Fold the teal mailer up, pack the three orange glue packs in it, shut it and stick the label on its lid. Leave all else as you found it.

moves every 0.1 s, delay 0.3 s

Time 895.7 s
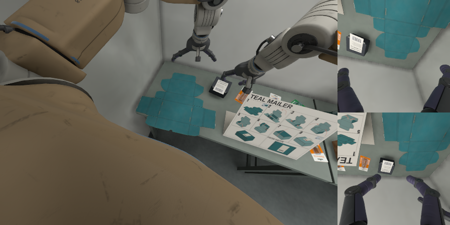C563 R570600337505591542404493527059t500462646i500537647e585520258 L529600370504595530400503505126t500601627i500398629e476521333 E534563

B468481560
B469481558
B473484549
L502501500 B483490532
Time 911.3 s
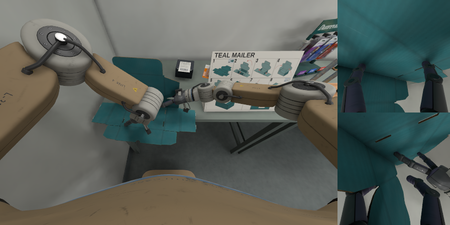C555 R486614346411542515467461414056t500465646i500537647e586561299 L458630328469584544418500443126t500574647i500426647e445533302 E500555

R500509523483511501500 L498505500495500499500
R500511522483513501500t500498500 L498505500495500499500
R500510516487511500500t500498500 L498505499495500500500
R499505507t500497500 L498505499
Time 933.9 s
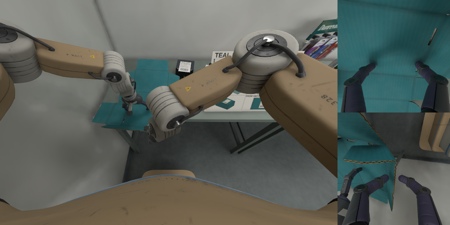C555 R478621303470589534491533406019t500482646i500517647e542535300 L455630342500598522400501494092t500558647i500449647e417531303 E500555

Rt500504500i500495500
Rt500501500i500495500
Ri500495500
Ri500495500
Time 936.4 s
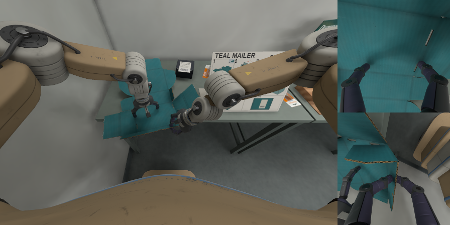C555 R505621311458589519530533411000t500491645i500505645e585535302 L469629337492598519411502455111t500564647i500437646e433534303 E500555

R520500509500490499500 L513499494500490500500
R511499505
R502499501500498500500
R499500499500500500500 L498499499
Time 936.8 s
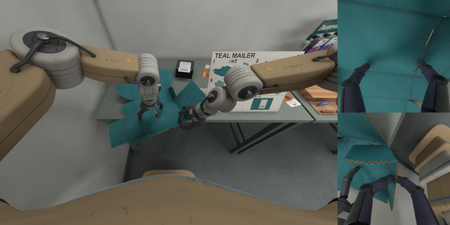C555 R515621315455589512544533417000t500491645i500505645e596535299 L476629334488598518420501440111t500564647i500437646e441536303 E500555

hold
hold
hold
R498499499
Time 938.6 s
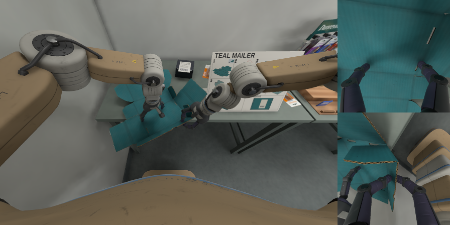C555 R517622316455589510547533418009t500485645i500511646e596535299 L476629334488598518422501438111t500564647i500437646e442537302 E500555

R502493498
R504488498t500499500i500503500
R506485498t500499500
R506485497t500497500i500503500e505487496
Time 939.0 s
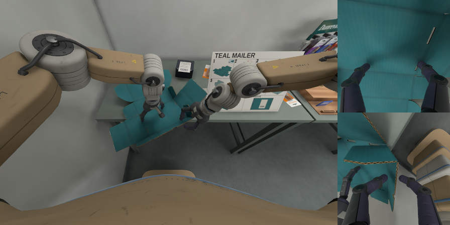C555 R517621316455589510547533418026t500478646i500520647e597534298 L476629334488598518422501438111t500564647i500437646e442537302 E500555

R506485497498505499500
R505484497496510498500t500497500i500503500
R504484498494514497500
R504484498493517496500t500497500i500504500
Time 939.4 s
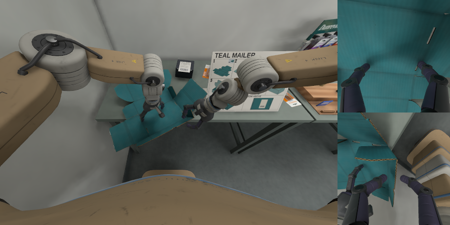C555 R520615315456589511545532417031t500476646i500523647e599529297 L476629334488598518422501438111t500564647i500437646e441536302 E500555

R504484500493518496500t500498500
R502484501493518496500t500497500i500503500
R501483503493518496500
R500483504493518496500t500497500i500503500
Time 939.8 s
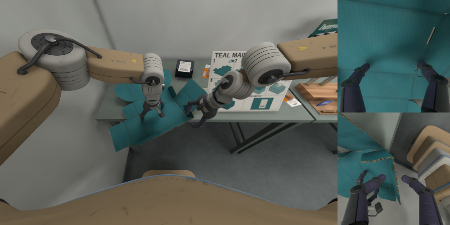C555 R522609315463592512526523406038t500473646i500527647e598523296 L476629334488598518422501438111t500564647i500437646e442536302 E500555

R498484506493518497500
R497486507493518497500t500497500i500503500
R495486508493519496500
R495487508494518496500t500497500i500503500
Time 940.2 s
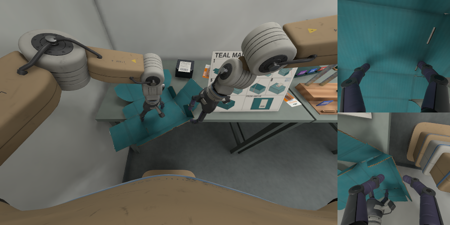C555 R523603317470595511502512401043t500470646i500529647e593518297 L476629334488598518422501438111t500564647i500437646e442536302 E500555

R494488509494518496500
R493488509494517497500t500499500
R495492506496511498500
R498496502498505499500
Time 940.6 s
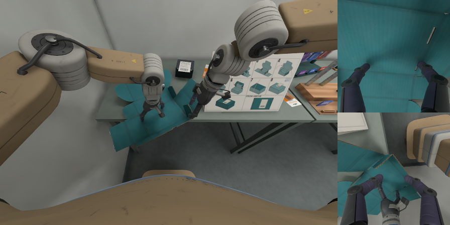C555 R521598321478597509476503403049t500467646i500532647e586515298 L476629334488598518422501438111t500564647i500437646e442536302 E500555

hold
hold
R500499498
hold
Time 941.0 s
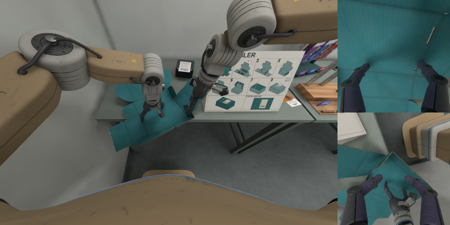C555 R520596323480598507466499406050t500466646i500533647e583514298 L476629334488598518422501438111t500564647i500437646e442536302 E500555

L499499499500501500500 B500499502
B500497504
L500498499500501500500 B500495506
L501498500500502500500 B500494508
B500494509
L500499500500502500500 B500493511
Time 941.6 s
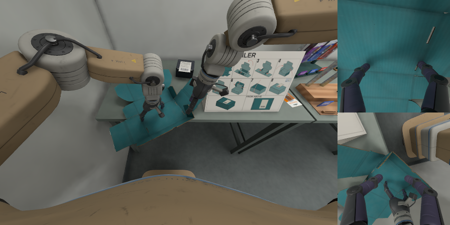C555 R520596323480598507466500406050t500466646i500533647e583514298 L476629334488598518421501438111t500564647i500437646e442536302 E500555

L499499500500503499500 B501491513
L500499500500503500500 B501490514
L501499501500503500500 B501489515
L501499501500503500500 B500488517
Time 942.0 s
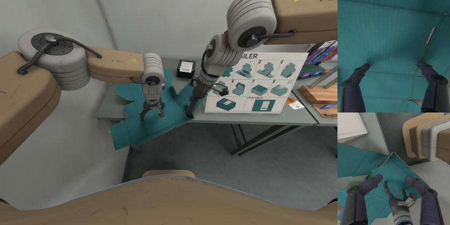C555 R520596323480598507466500406050t500466646i500533647e583514299 L477629335488598518419501441111t500564647i500437646e442536302 E500555

L501498501500504500500 B500487519
L501498501500504500500 B501487519
L501498501500504500500 B501486520
L501499502500504500500 B501485521
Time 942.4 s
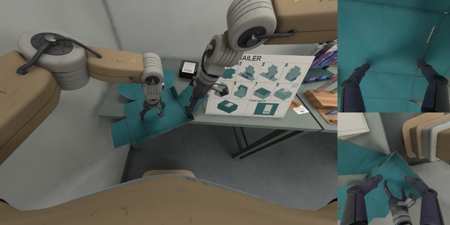C555 R520596322480598507466500406050t500466646i500533647e583514298 L477629336489598518417501444111t500564647i500437646e442536302 E500555

L501499501500505500500 B501484523
L501499501501505500500 B501483524
L501499501501505499500 B501483524
L501498501500505499500 B501482525
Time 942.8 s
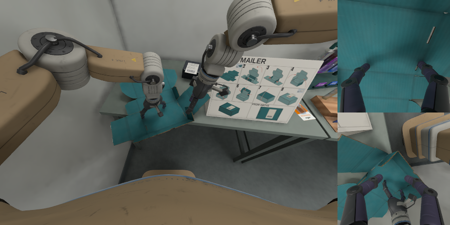C555 R520596323480598507466500406050t500466646i500533647e583514299 L478629337490598519414501450111t500564647i500437646e442536302 E500555

L501498502500505500500 B501482526
L502499502500505500500 B501482526
L503499501500505500500 B501483525
L501499501500505500500 B501482525
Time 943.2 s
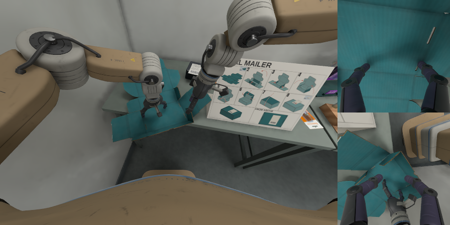C555 R520596323480598507466500406050t500466646i500533647e583514299 L478629338492598520410502456111t500564647i500437646e442536302 E500555

L501498502500505500500 B501482526
L502498502500505500500 B501482526
L502498501500505500500e504496500 B501482525
L501499501500505500500 B501482525
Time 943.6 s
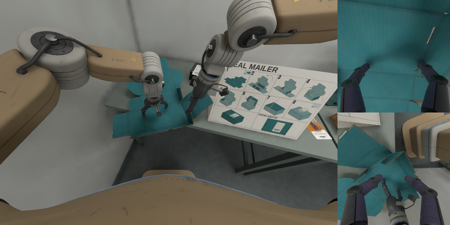C555 R520596323480598507466500406050t500466646i500533647e583514299 L479629339494598520407502463111t500564647i500437646e442536302 E500555

L502499501500505500500 B501483524
L502499501500505500500 B501484523
L501498501501505500500 B501484523
L501498501501504500500 B501485522
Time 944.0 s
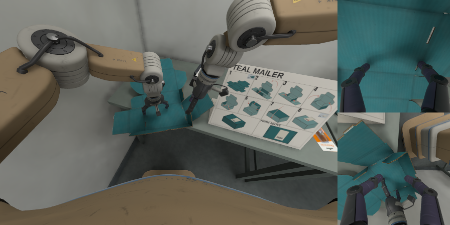C555 R520597323480598507466500406050t500466646i500533647e583514299 L480629340495598520405501469111t500564647i500437646e443535302 E500555

L501499500500504500500 B500486521
L502499500500504500500 B500487519
L501499500500504499500 B501487518
L501498500500503499500 B501488517
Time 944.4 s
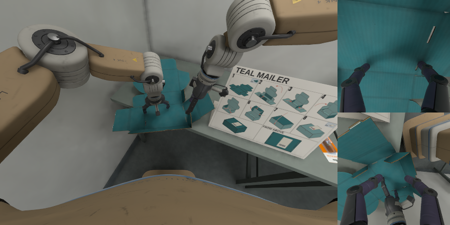C555 R520597323480598507466500406050t500466646i500533647e583514299 L481629341496598521403501476111t500564647i500437646e443535302 E500555

L501499500500503500500 B500489516
L501499500500503500500 B500489515
L501498499500502500500 B501491513
L500498500500502500500 B501492511
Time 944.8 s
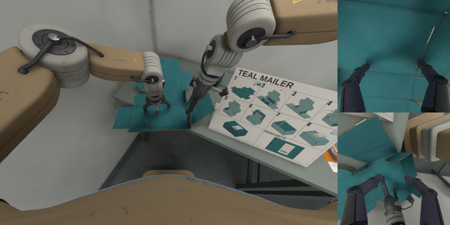C555 R520597323480598507466500406050t500466646i500533647e583514299 L482629342498598521402502481111t500564647i500437646e443535301 E500555

L500499500500502500500 B500493510
B500494508
L500498498500501500500 B500496506
B500497504
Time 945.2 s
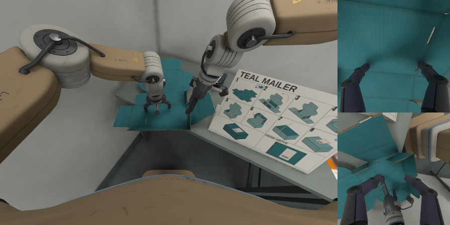C555 R520597323480598507466500406050t500466646i500533647e583514298 L483629342498598521401502484111t500564647i500437646e444535302 E500555

hold
L499499499
hold
hold
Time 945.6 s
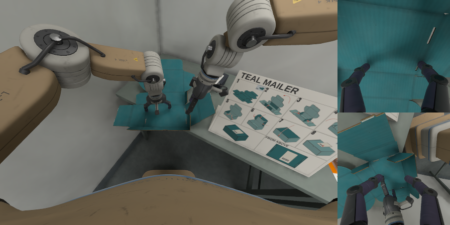C555 R520597323480598507466500406050t500466646i500533647e583514298 L483629342498598521401501486111t500564647i500437646e444535302 E500555

R490501506t500498500i500502500 L498498497500503498500t500499499i500502500
R481503514t500494500i500506500 L496496496501505496500t500495500i500507501
R475505518500503500500t500494500i500506500 L492496496501507495500t500497499i500503500
R475505517501506500500i500505500 L490496496501507494500t500493501i500511502
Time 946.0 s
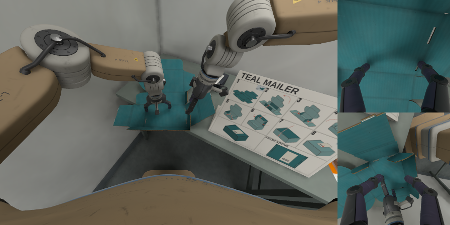C555 R519597324480598507466500406050t500466646i500533647e581514299 L483629342499598521401502487110t500563646i500437646e443534302 E500555

R477505516501510500500t500495500i500506500 L488496496501507495500t500499500i500501500
R478507516501513501500t500495500i500506500 L487496496501506495500t500496501i500510501
R481514513501515501500t500494500i500506500 L486496497501506495500t500500499i500499499
R486520510501515501500t500495500i500505500 L485497497501507495500t500495500i500508500
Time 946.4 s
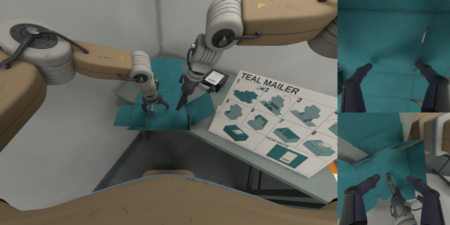C555 R510599331481598508459500409063t500460646i500539647e570517301 L480628341509597522401510497096t500557647i500445648e432533303 E500555

R492525505502515501500t500495500i500506500 L486497497501507495500t500499499i500498499
R497527501502515501500t500495500i500506500 L486497497501507495500t500495501i500508500
R500529499501515501500t500495500i500506500 L486497497500507495500t500499500i500498499
R500528499501514501500t500495500i500505500 L486497497500507495500i500499500
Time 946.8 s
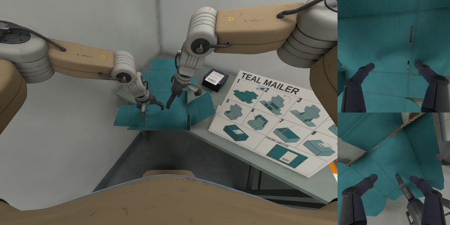C555 R504607336482598513441500419076t500453646i500546647e562523302 L475627340517596522402517506089t500554646i500449647e421532303 E500555

R500528498501514501500t500495500i500505500 L486497498501506494500t500499500
R501525498501514500500t500495500i500505500 L487497498501506494500t500499500i500501500
R501523498501512500500t500494500i500506500 L487498498501507495500t500495500i500510500
R501520499501508500500 L489497498501507495500t500496500i500504500
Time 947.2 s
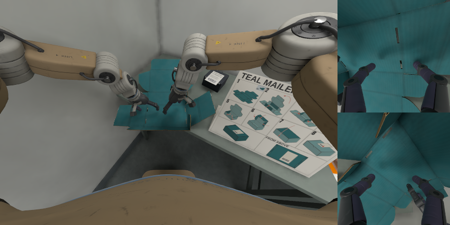C555 R503620336484597517425500433089t500447646i500552647e561532303 L469626340527594521404524516088t500553646i500448647e409532301 E500555

R501516499501504501500t500496500i500504500 L493497497501507495500t500492500i500510500
R501514499 L494495498501507495500t500498500i500499500
R501510498 L492482504501509493500t500498500i500507500e484492492
R501508498500500500500e494504500 L487469512502512491500i500498500
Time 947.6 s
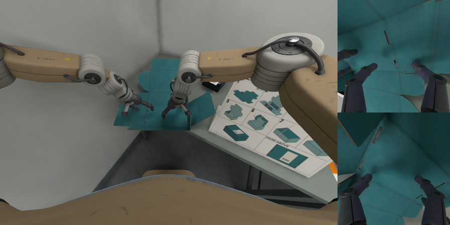C555 R504629336487597520417500444100t500441646i500558647e559539303 L465626339536591520408531525077t500548646i500455647e400533298 E500555

R501508498i500501500 L481475525502513490500
L477490537502513490500t500501500i500498500
L475501542501513490500t500499500
Rt500501500 L477501541502513490500
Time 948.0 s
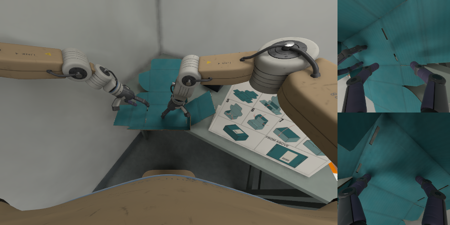C555 R503631337485597520417499444103t500439646i500558646e559540304 L459617345549586515417540540073t500546646i500456647e394530295 E500555

Ri500502501 L485499525502508494500
Rt500501500
hold
hold
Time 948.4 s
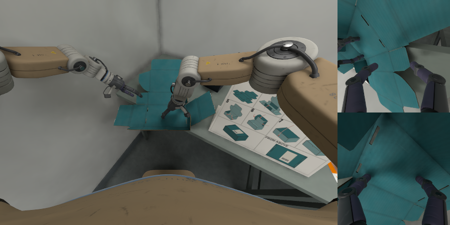C555 R503631337486597520417500444103t500440646i500559646e559540304 L451618359561579507431549553073t500545646i500456647e401538298 E500555

R501508498i500502501
Rt500501501
L502498499
L503498499
Rt500501501
hold
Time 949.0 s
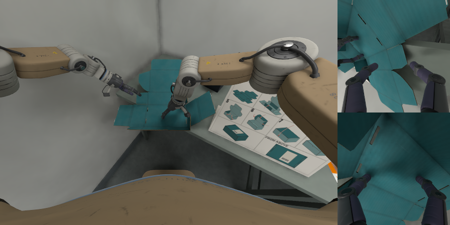C555 R504631337485597520417499444103t500440646i500559646e559540304 L450618360561579508431548553073t500545646i500456647e400538299 E500555

hold
L504511499500501493500
L507521498501503485500
L512519498502503481500
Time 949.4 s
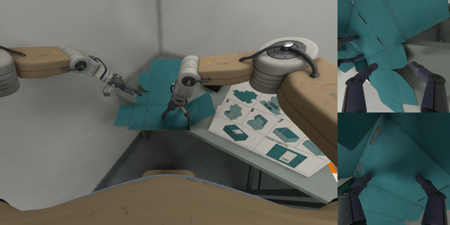C555 R504631337486597520417500444103t500440646i500559646e559540304 L451618360561579508431548553073t500545646i500456647e401538299 E500555

Ri500502501 L514507497502503483500
L509496492501501489500
Ri500503501 L503489487499500495500
L501482483497499499500
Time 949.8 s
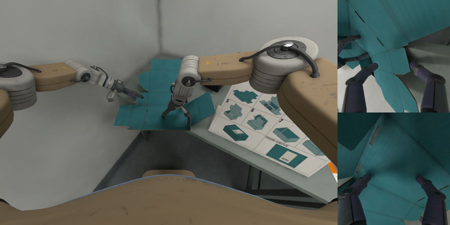C555 R504631337486597520417500444103t500440646i500559646e559540304 L456624359577563506445561557073t500545646i500456647e402552298 E500555

L505478480496499500500
L511478480495499501500
L515480482495499501500
Ri500503500 L520484485495499500500t500498499
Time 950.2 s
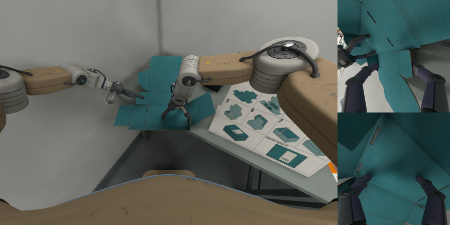C555 R504631337486597520417499444103t500440646i500559647e559540304 L457618353580560505447565554073t500546646i500456647e394548295 E500555

L523488487495499500500
Rt500501500 L526492490495499500500t500497499
L528495494495499500500
L529499498495499500500
